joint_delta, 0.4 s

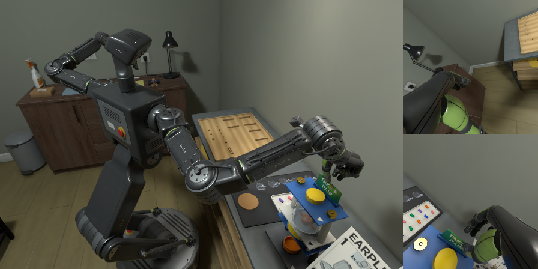R joints 94 118 -65 80 91 -77 -13, 198 -735 337, 6 -4 -100, 89 -45 7, 18, tips 15 30 124, 24 63 125, 6 63 125, -10 40 66, -21 39 60. L joints 62 115 -35 112 108 -75 7, 312 482 386, 0 0 -100, -100 0 0, 96, tips 15 12 123, 21 -106 124, 4 -106 125, -13 -107 122, -28 -104 102. Torso joints 395. Base. Camera -415 -793 815, 61 57 -55, 67 -74 -3

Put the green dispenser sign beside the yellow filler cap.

R500521552564495448548542t500479500i500521500m500521500r500500500l501500499 L500500503499501497500500 T499 B500500500
